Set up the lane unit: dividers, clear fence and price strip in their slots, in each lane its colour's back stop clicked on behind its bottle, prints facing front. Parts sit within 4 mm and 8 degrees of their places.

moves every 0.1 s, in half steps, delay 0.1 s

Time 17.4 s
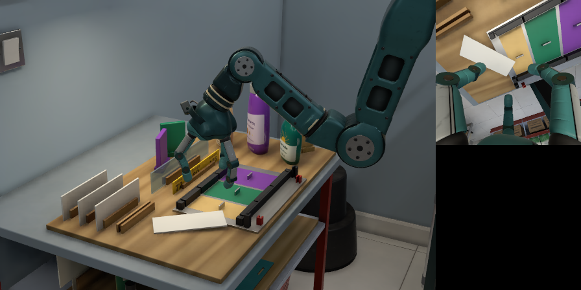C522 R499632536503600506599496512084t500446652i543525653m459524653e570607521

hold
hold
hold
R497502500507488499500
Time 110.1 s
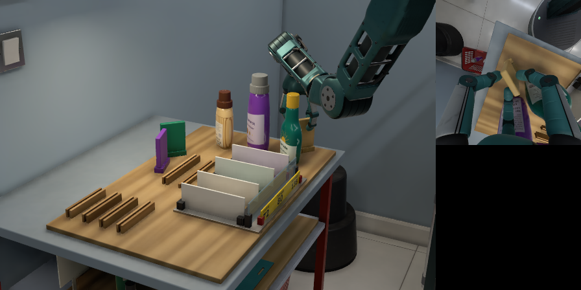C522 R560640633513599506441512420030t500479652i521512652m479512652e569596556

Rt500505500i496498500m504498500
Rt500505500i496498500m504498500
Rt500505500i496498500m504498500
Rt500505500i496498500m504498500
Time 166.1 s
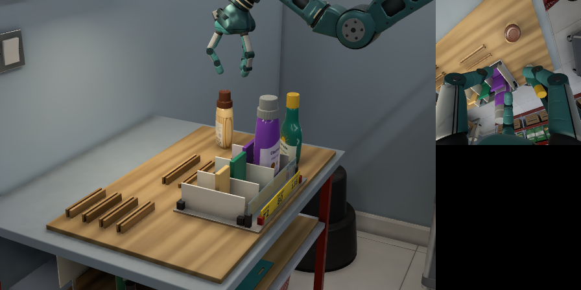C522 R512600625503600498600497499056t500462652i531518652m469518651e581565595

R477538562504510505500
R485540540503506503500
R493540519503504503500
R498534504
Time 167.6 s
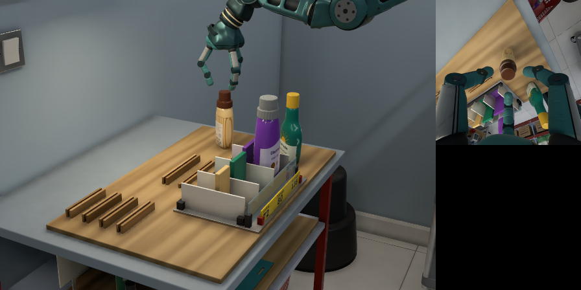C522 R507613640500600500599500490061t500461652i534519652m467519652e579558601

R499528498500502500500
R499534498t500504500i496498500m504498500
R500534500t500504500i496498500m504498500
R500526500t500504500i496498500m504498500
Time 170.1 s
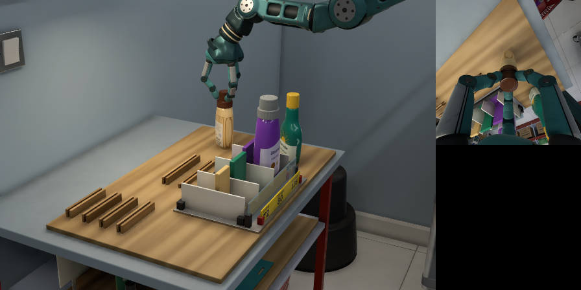C522 R507622640500600500599500489026t500479651i519511652m482510651e579557601

R500468497499496498500
R500468484499482498500
R499474472499466498500
R500480457499448498500
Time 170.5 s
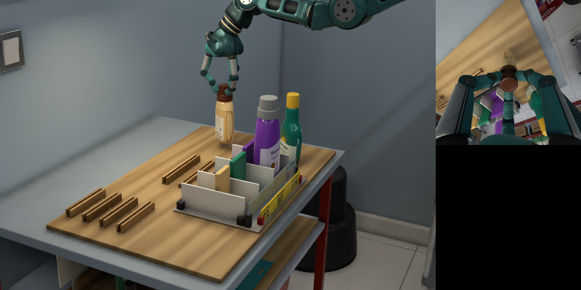C522 R506617638501600500600499498026t500479651i519511652m482510651e579557601

R499484450500434500500
R501488446502426499500
R499488445502424499500i465480474m533482476
R499490448503424500500
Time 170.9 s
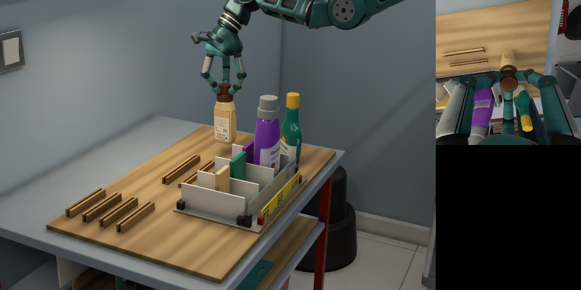C522 R506614627502600501588498547026t500479651i519511652m482510651e578557600

R499492450504424502500
R499494450504424502500m533482476
R498494452505424503500m533482476
R496494456507424505500m533482476
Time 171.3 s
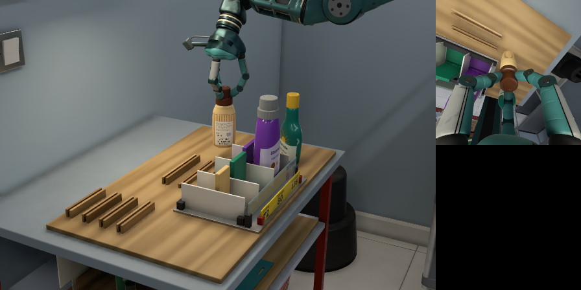C522 R506612616498600505547496588026t500479651i519511652m482510651e574554597

R495496454508424506500m533483476
R493498456508424506500m533483476
R492500457510424505500m533483476
R490502458512426505500m533483476
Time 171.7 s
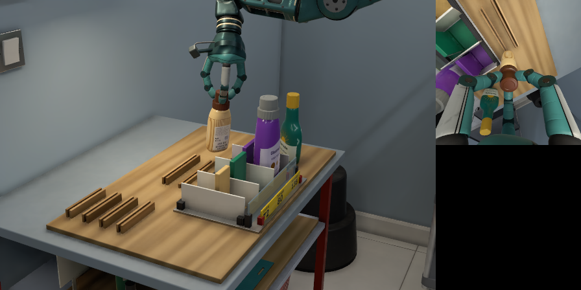C522 R504612606490599508491491599026t500479651i519511652m482510651e570551593

R487502458514426507500m533483476
R484502461512426505500m533483476
R484502463512426505500m533483476
R484502466514426507500m533483476
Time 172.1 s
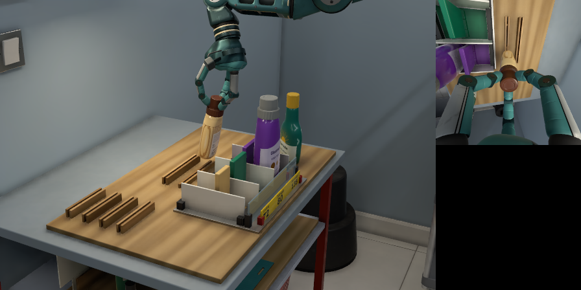C522 R501613597480598509440481578026t500479651i519511652m482510651e565545586

R484502466515426505500m534483476
R485498468514426504500m534483476
R486494469515424502500m534483476
R489490470516424500500m534483476
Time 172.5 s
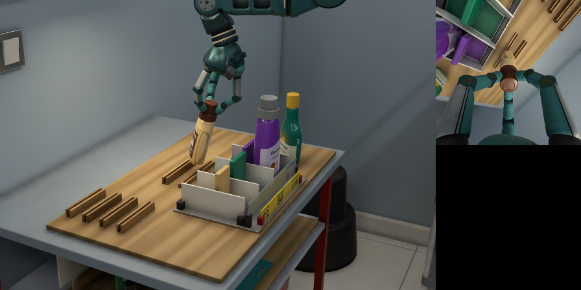C522 R497613590472596506409472530026t500479651i519511652m482510651e561542579

R494488468514426495500m534483476
R495482467513426494500m534483476
R498478467512426489500i465481473m534483476
R499476466512426487500i465481473m534484476
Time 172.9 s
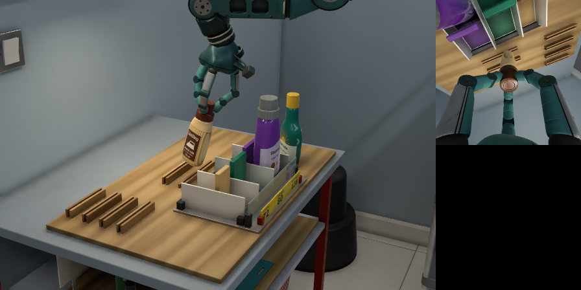C522 R496610583474597500407475473026t500479651i519511652m482510651e560541572

R499470466512428487500i465481473m534484476
R501468462512428487500i465481474m534484476
R504464459511428485500i465481474m534484476
R506462455511428485500i465481474m534484476
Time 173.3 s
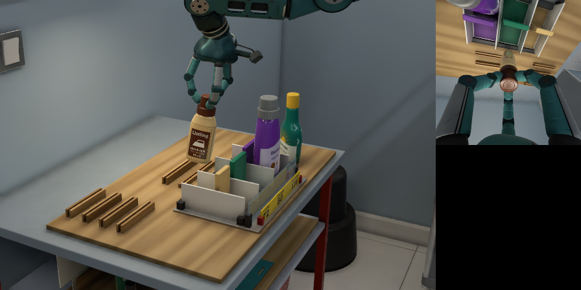C522 R496604575485599498434489426026t500479651i519511652m482510651e559541563

R506460449511428488500i465481474m534484476
R512460441508428491500i465481474m534484476
R521460436505428493500i465481474m534484476
R532464430502428493500i465481474m534484476
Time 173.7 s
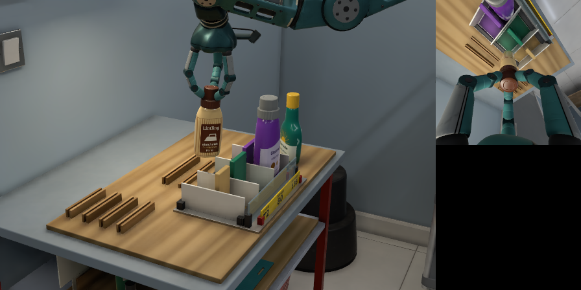C522 R498595564495600499482498402026t500479651i519511652m482510651e562548554

R542472426502430493500i465481474m534484476
R550488430499434493500i465481474m534484476
R554506434499440493500i465481474m534484476
R543528449500452497500i465481474m534484476
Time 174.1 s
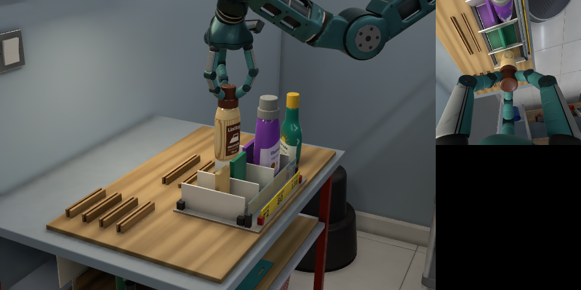C522 R508591548500600499533499406026t500479651i519511652m482510651e570561546

R529544467501464502500i465481474m534484476
R514546483501480502500i465481474m534484476
R503538495i465481474m534484476
R500522500i465481474m534484476
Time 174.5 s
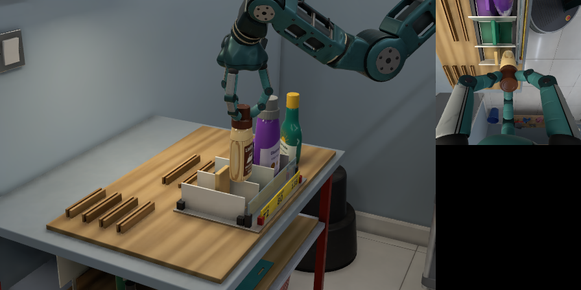C522 R514600541500600500553500415026t500479651i519511652m482510651e579571543

Ri465481474m534484476
Ri465481474m534485476
Ri465481474m534485476
Rt500523487i467483477m532486479
R495500504t500520490i471485482m528489484
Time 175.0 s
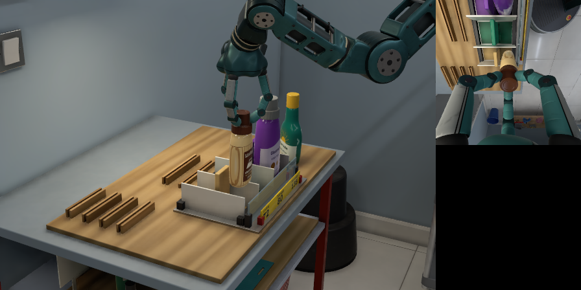C522 R514602542500600500553500415026t500479651i519511652m482510651e580572543

R491504505497500500500t500517492i474487485m525491487
R491512505t500515493i476488487m523492489
R493520504t500514494i478489488m521493490
R497530503t500513494i479490489m520494490
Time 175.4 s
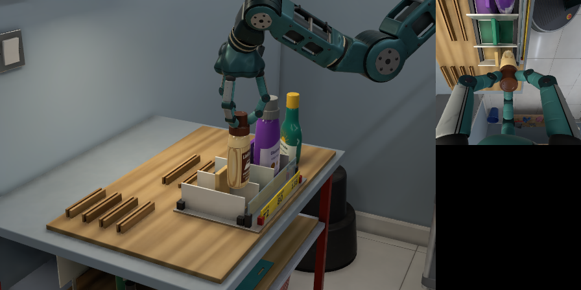C522 R512604542500600499553499415027t500479652i519511652m482511652e580572544

R500534500t500512494i480490489m519494491
R502538499t500512495i481491490m518495492
R502538499t500511495i481491490m518495492
R500534500i482491490m517495492
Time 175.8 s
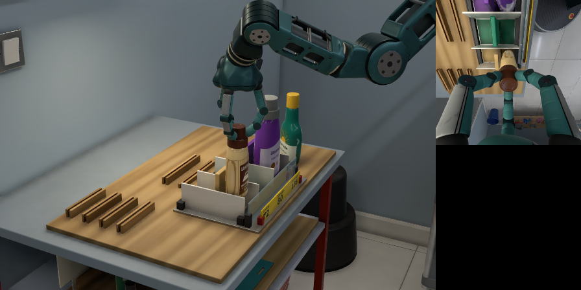C522 R512611542501600499553499415027t500478652i520511652m481511652e581573545

R500528500i482491491m517495492
R500522500i482491491m517496492
R502514499i482492491m517496492
R500506500i482492491m517496492
